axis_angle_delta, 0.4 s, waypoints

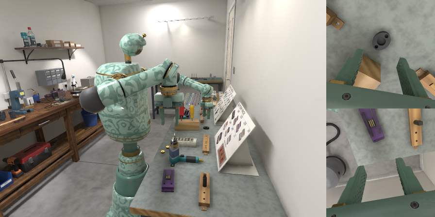R 331 -413 326, 0 0 -100, 100 -8 0, 48. L 533 289 103, 0 -1 -100, 42 -91 1, 55. Base. Camera 419 -1145 613, -15 94 -29, 99 14 -4

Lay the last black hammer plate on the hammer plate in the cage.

right position: 0.0 0.0 0.0
left position: 0.4 -0.4 -3.5; rotation: 0.00 -0.03 -1.00 17.9
base: 0.0 0.0 0.0
